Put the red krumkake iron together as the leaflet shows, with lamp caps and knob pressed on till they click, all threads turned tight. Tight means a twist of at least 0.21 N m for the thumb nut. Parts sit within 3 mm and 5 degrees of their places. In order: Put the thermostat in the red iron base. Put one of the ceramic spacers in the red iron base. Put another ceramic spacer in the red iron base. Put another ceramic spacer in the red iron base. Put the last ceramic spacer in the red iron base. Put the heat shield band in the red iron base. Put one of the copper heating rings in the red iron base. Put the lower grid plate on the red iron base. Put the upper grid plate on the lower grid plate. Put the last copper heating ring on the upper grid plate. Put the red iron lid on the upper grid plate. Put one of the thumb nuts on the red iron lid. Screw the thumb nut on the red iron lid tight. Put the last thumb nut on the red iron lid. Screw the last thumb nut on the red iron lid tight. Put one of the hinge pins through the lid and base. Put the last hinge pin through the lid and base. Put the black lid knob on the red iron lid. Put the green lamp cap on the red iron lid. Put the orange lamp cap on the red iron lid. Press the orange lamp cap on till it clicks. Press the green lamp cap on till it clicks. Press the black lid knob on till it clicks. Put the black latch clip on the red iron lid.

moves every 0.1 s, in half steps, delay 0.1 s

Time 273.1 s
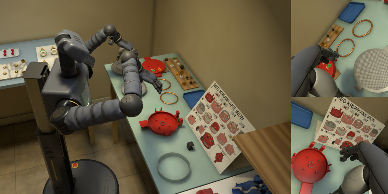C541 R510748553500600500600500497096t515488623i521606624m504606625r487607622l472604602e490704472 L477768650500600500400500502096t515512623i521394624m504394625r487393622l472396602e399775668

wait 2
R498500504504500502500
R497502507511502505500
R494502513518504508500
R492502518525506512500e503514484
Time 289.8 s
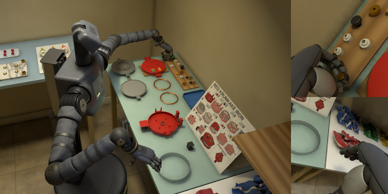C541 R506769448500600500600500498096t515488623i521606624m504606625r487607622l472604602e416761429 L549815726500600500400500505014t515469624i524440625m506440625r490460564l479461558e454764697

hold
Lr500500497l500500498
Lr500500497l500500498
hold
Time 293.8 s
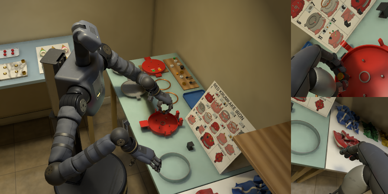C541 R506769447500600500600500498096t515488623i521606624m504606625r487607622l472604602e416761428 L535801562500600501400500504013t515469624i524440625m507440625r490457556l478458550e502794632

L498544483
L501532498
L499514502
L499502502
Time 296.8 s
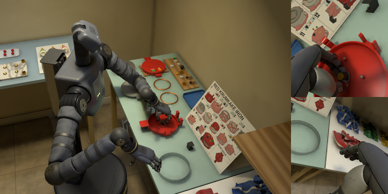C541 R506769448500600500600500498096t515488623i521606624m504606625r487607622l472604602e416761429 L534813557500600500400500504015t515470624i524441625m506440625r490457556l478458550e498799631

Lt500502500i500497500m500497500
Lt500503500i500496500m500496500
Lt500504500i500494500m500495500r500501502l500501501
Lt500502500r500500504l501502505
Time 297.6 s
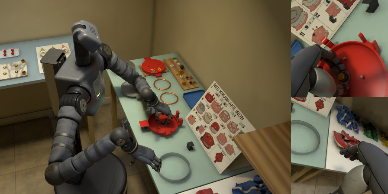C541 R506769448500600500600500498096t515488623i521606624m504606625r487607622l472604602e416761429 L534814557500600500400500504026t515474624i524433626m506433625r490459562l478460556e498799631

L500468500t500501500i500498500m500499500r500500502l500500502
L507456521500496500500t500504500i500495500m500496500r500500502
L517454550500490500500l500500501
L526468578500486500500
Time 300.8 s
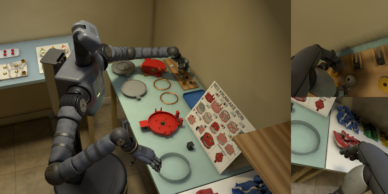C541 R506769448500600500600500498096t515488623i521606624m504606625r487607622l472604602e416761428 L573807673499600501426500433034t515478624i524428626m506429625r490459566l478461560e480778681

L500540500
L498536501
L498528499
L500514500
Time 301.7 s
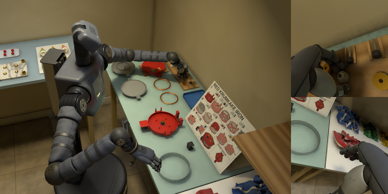C541 R506769448500600500600500498096t515488623i521606624m504606625r487607622l472604602e416761428 L573816673499600501426500433029t515475625i524431626m506431625r490459566l478461560e478781680

Lt500495500i500506500m500505500
Lt500495500i500506500m500505500
Lt500496500i500506500m500505500
Lt500499500i500501500m500501500
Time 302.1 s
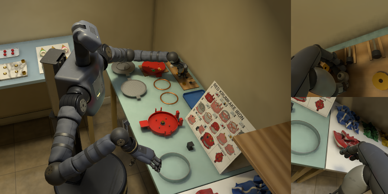C541 R506769448500600500600500498096t515488623i521606624m504606625r487607622l472604602e416761428 L573816673499600501426500433019t515471625i524437626m506436626r490459566l478461560e478781680

Lt501490497i499504498m500504498r500500499l501500499
Lt502482494i498507497m500507496r500500497l501500497
Lt502477491i498510496m499510495
Lt502479493i498511497r500500497
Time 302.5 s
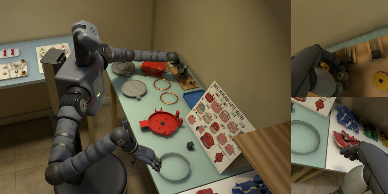C541 R506769448500600500600500498096t515488623i521606624m504606625r487607622l472604602e416761428 L573816673499600501426500433016t515468624i524438625m506437625r490459564l479461557e478781680

Li498512496m499510496r500500497l501499497
hold
Lt501480493r500500497
Lr500499497l500500498
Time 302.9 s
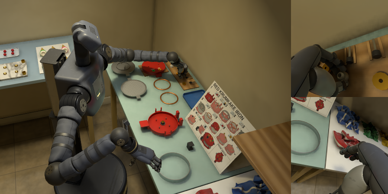C541 R506769448500600500600500498096t515488623i521606624m504606625r487607622l472604602e416761428 L573816673499600501426500433015t515468624i524438625m505437625r490460561l479460555e478781680

L500496500
L499478498r500499497l500500498
L497462489
L487466457
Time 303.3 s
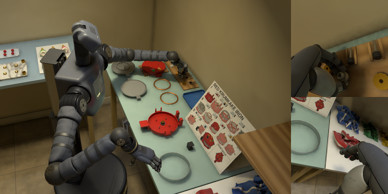C541 R506769448500600500600500498096t515488623i521606624m504606625r487607622l472604602e416761428 L573812672499600501426500433015t515468624i524438625m505437625r490459557l479460552e479780681

L477480425500502500500r500499499l500499499
L472492405500504500500
L469494400e515518477
L470496398498504499500
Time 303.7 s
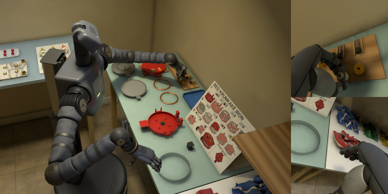C541 R506769448500600500600500498096t515488623i521606624m504606625r487607622l472604602e416761428 L567809653500600501424501435015t515468624i524438625m505437625r490458556l478459551e481784677

L469496400
L469496400499504502500
L470494398499504502500
L470494398
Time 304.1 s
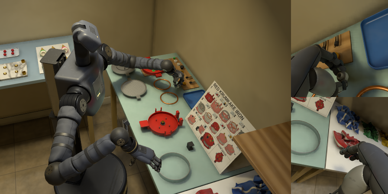C541 R506769448500600500600500498096t515488623i521606624m504606625r487607622l472604602e416761428 L561808635500600500423500436015t515468624i524438625m505437625r490458556l478459551e485788671

L469496400500502500500
L472494405500504500500e538492467
L473494410500504500500e556440499
L472496413500504500500e571408507
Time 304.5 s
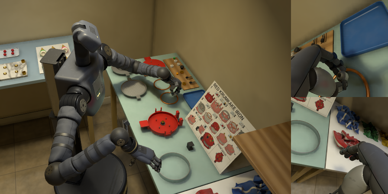C541 R506769447500600500600500498096t515488623i521606624m504606625r487607622l472604602e416761429 L554807611501600501421501439015t515468624i524438625m505437625r490458556l478459551e496787660

L471498409498504501500e574406487
L470496405e572414464
L469494400498502501500e567426444
L469494400499504502500e561434430
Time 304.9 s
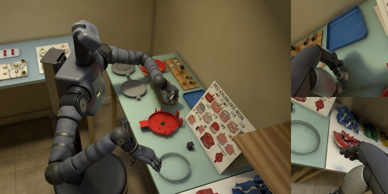C541 R506769448500600500600500498096t515488623i521606624m504606625r487607622l472604602e416761429 L548806593501600500420501440015t515468624i524438625m505437625r490458556l478459551e507772657

L469494400e553444419
L470498405499502502500e542458416
L472502413498504501500e531464419
L482512439e520468443
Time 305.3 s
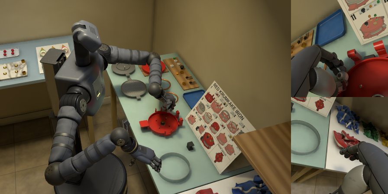C541 R506769448500600500600500498096t515488623i521606624m504606625r487607622l472604602e416761429 L542806572500600500419500442015t515468624i524438625m505437625r490458556l478459551e519761640

L492524471e510478470
L498524493500500500500e504490493
L499512502e501496496
hold
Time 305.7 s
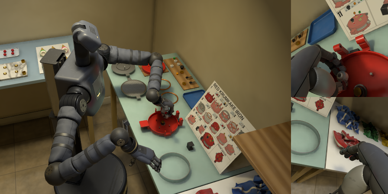C541 R506769448500600500600500498096t515488623i521606624m504606625r487607622l472604602e416761429 L540810566500600500418500443015t515468624i524438625m505437625r490458556l478459551e522756631

hold
L500500500
L499506502
L499510502e501494502
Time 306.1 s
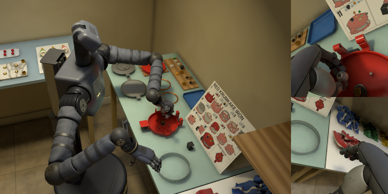C541 R506769447500600500600500498096t515488623i521606624m504606625r487607622l472604602e416761429 L540810566500600500418500443015t515468624i524438625m505437625r490458556l478459551e522756632

L499510502e502486499
L500510500e503486497
L498510499e503486497
L500510500e502488499
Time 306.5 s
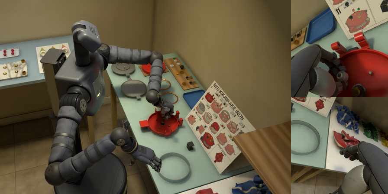C541 R506769448500600500600500498096t515488623i521606624m504606625r487607622l472604602e416761429 L540813566500600500418500443015t515468624i524438625m505437625r490458556l478459551e522754631

L500510500t501480493r499499499l500499499e502488499
L500512500e502492494
Le501494496
hold
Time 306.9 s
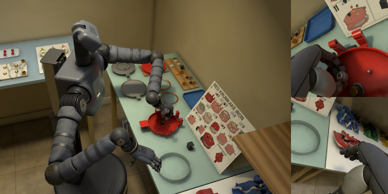C541 R506769448500600500600500498096t515488623i521606624m504606625r487607622l472604602e416761429 L540815566500600500418500443015t514468624i524439625m505437625r490457556l478458551e522752630

hold
Lt501482494i498510497m500509497
Lt500492498i499505499m500504499
Lt500501500i500499500m500499500
Lt500502500i500498500m500498500
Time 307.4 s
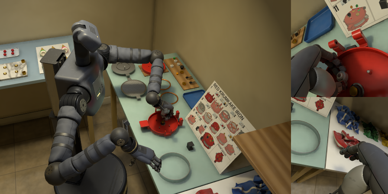C541 R506769448500600500600500498096t515488623i521606624m504606625r487607622l472604602e416761429 L540815566500600500418500443015t514468624i524438625m505437625r490457556l478458550e523751630

Lt500503500i500497500m500497500
Lt500503500i500496500m500496500
hold
Lt501502500i500497500m500499500r500502504l500502503
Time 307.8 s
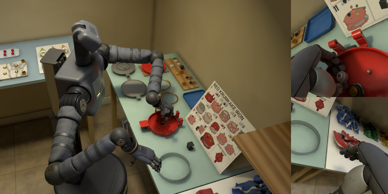C541 R506769448500600500600500498096t515488623i521606624m504606625r487607622l472604602e416761429 L540815566500600500418500443023t513472624i524435625m505433625r490457556l478458550e523751630

Lt501502500m501500500r500501504l500501503
Lm501500500r500502507l501502506
Lt501501500l501501503
L499486502r500500504e502484501
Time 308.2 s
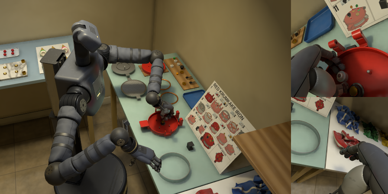C541 R506769448500600500600500498096t515488623i521606624m504606625r487607622l472604602e416761429 L540815566500600500418500443026t514474624i524432625m506432625r490459560l478460554e523751630

L499464502t501502500i500498500m500498500r500500502l500500502e504458499
L502452521t500504500i500496500m500496500r500500502e502434515
Re500502500 L505454549r500500502e494430544
L510468577m500498500r500500502l501500502e484452574
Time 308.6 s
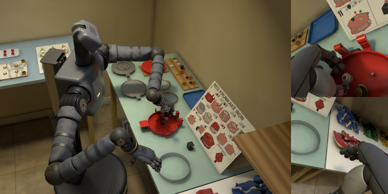C541 R506769447500600500600500498096t515488623i521606624m504606625r487607622l472604602e416761429 L540809568500600500418500443030t515476624i524431625m506431625r490459564l478460557e523743632

L511484594e474476594
L513494603r500501501e465492598
L515496604e457494602
L513496603e448494598
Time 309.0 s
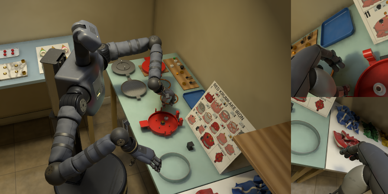C541 R506769448500600500600500498096t515488623i521606624m504606625r487607622l472604602e416762428 L543804587500600500418500443034t515478624i524428625m506429625r490459566l479461559e518736650

L513496603e443490592
L511498603e435508592
L515494604
L512498605
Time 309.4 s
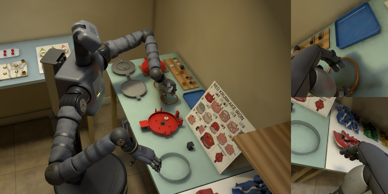C541 R506769447500600500600500498096t515488623i521606624m504606625r487607622l472604602e416761429 L546803609500600500418500443034t515478624i524428625m506429625r490460566l479460559e506736671

L513494603
L514496601
L513496603
L513496603
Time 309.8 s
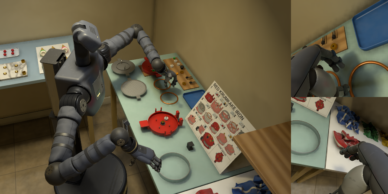C541 R506769448500600500600500498096t515488623i521606624m504606625r487607622l472604602e416762429 L548803631500600500418500443034t515478624i524428625m506429625r490460566l479460559e489738686

L513496603
L513498603
L513496603
L513496603
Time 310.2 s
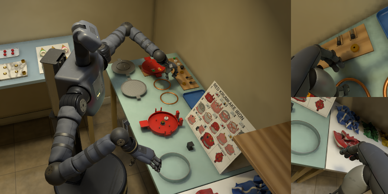C541 R506769448500600500600500498096t515488623i521606624m504606625r487607622l472604602e416762429 L552802656500600500418500443034t515478624i524428625m506429625r490460566l479460559e470740696

L513496603
L513496603
L513496603
L514498601
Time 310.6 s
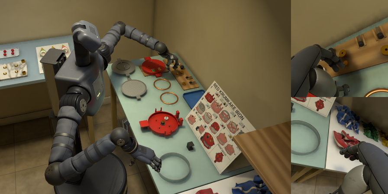C541 R506769448500600500600500498096t515488623i521606624m504606625r487607622l472604602e416762429 L554801676500600500418500443034t515478624i524428625m506429625r490460566l479460559e462741699

L514496601
L513498597
L511504586
L507516558
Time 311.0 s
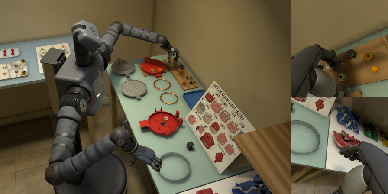C541 R506769448500600500600500498096t515488623i521606624m504606625r487607622l472604602e416762429 L557800697500600499418500443034t515478624i524428625m506429625r490460566l479460559e458741700

L503526526
L501524504
hold
hold
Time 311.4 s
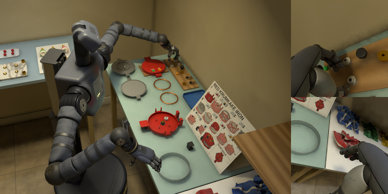C541 R506769448500600500600500498096t515488623i521606624m504606625r487607622l472604602e416762429 L558805705500600500418500443034t515478624i524428625m506429625r490460566l479460559e459741700

L500500500500502500500
hold
hold
L500514500
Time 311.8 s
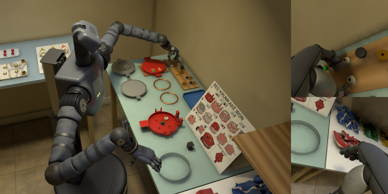C541 R506769448500600500600500498096t515488623i521606624m504606625r487607622l472604602e416762429 L558805705500600500418500443034t515478624i524428625m506429625r490460566l479460559e459741700

L498528499
L498538499
L498540499
L500534500
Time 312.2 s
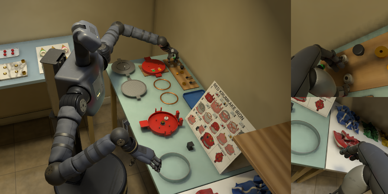C541 R506769448500600500600500498096t515488623i521606624m504606625r487607622l472604602e416762429 L558811705500600500418500443034t515478624i524428625m506429625r490460566l479460559e460742699

L500526500
L500512500
L498504499
hold
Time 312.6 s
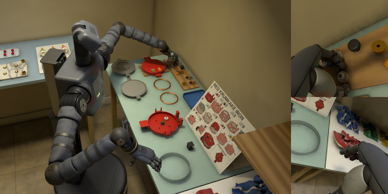C541 R506769448500600500600500498096t515488623i521606624m504606625r487607622l472604602e416762429 L558816705500600500418500443034t515478624i524428625m506429625r490460566l479460559e461742699

Lt500496500i500505500m500504500
Lt500495500m500505500
Li500505500m500505500
Lt500496500i500506500m500505500
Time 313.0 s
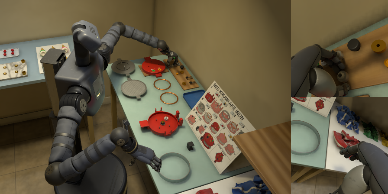C541 R506769448500600500600500498096t515488623i521606624m504606625r487607622l472604602e416762429 L558816705500600500418500443028t515475624i524432626m506432625r490460566l479460559e461742699

Lt500496500i500505500m500505500
Li500506500m500505500
Lt500496500i500506500m500505500
Lt500497499i499502499m500502499
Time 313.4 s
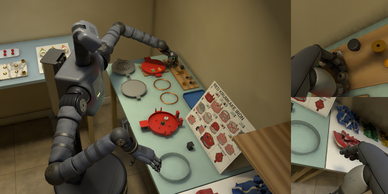C541 R506769448500600500600500498096t515488623i521606624m504606625r487607622l472604602e416762429 L558816705500600500418500443019t515472624i524438626m506437626r490460566l479460559e461742699

Lt501488497i499505498m500504498r500499498l500500499
Lt502480494i498507497m500507496r500500497l500500497
Lt503478493i498510497m499509496
Li498511497m499510496r500500497
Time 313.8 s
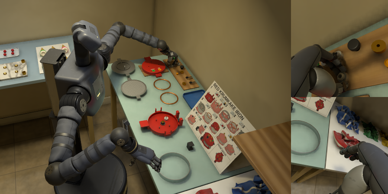C541 R506769448500600500600500498096t515488623i521606624m504606625r487607622l472604602e416762429 L558816705500600500418500443016t515470624i524439625m506438625r490460565l479460558e461742699

Li498512496m499511496r500500497l501499498
Ll501499498
Lm500510496r500500497l501499498
L500496500i498511496l500500498
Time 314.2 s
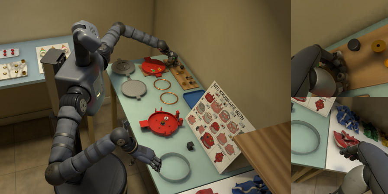C541 R506769448500600500600500498096t515488623i521606624m504606625r487607622l472604602e416762429 L558816705500600500418500443015t515469624i524439626m505439625r490460561l479460555e461742699

L501478496
L499462487t502479493r500499497l500500498
L496466455
L493480421
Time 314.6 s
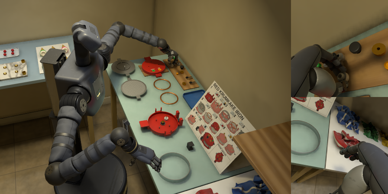C541 R506769448500600500600500498096t515488623i521606624m504606625r487607622l472604602e416762429 L558811703500600500418500443015t515469624i524439625m506439625r490459558l479459553e460742699

L492488400r500499499l500499499
L492492394
L492494394
L492494394r500499499
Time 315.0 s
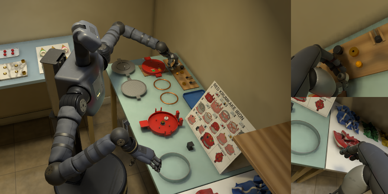C541 R506769448500600500600500498096t515488623i521606624m504606625r487607622l472604602e416762429 L556808682500600500418500443015t515469624i524440625m506439625r490458557l478459551e463742699

L489494395
L490494393
L492494394e560496479
L492492394e566494473
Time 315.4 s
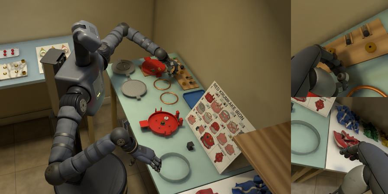C541 R506769448500600500600500498096t515488623i521606624m504606625r487607622l472604602e416762429 L554807662500600500418500443015t515469624i524440625m506439625r490458556l478458551e470742696

L492492394e569496467
L490494393
L492492394
L491494396
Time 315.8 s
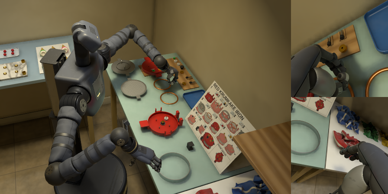C541 R506769448500600500600500498096t515488623i521606624m504606625r487607622l472604602e416762428 L552805636500600500418500443015t515469624i524440625m506439625r490458556l478458551e488742687

L491494396
L490494393e578494428
L490494393
L492492394
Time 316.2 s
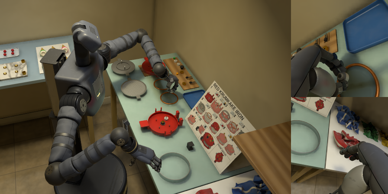C541 R506769448500600500600500498096t515488623i521606624m504606625r487607622l472604602e416761428 L550804616500600500418500443015t515469624i524440625m506439625r490458556l478458551e501742677

L492492394499498502500
L491494396
L492494394500500500500e551500406
L490494393e544494402
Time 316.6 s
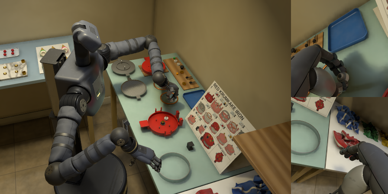C541 R506769448500600500600500498096t515488623i521606624m504606625r487607622l472604602e416762429 L548803594500600500418500442015t515469624i524440625m506439625r490458556l478458551e514743658

L490492393e538480394
Re499502502 L490492393e530464392
L491492396e520462389
L490496400e511468393
